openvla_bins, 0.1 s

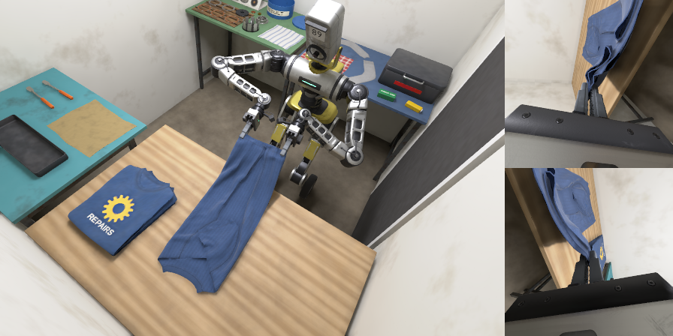R -45 -143 1225, -48 84 -26, -8 -34 -94, 4. L 134 -62 1179, -48 84 -26, 8 34 94, 5. Base. Camera 1841, 8 -59 -80

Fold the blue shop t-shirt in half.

129 122 123 133 129 127 13 129 122 123 132 131 127 15 128 128 128
